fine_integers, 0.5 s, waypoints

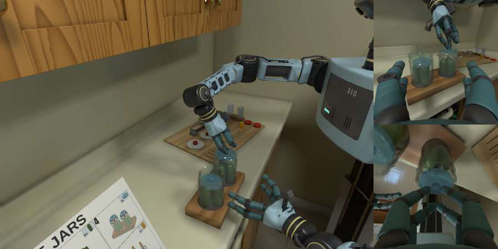R 439 -46 180, -51 1 -86, -1 -100 -1, 16, tips 18 -16 131, 19 17 131, -19 7 128, -19 -6 128. L 406 129 137, 53 -85 0, -85 -53 0, 112, tips 19 66 131, 19 -66 131, -19 -66 131, -19 66 131. Base. Camera 576 637 622, 1 -89 -46, -100 0 -3
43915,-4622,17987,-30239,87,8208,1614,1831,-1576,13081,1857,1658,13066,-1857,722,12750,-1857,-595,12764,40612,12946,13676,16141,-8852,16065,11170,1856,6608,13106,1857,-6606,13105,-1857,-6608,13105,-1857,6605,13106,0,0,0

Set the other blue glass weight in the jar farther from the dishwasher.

43997,-4679,15447,-30250,87,8156,99,1831,-867,12853,2007,359,12567,-1857,423,12606,-1857,-266,12581,40618,12948,13679,16145,-8852,16060,11170,1856,6610,13105,1857,-6606,13105,-1857,-6606,13105,-1857,6614,13101,-5,12,2
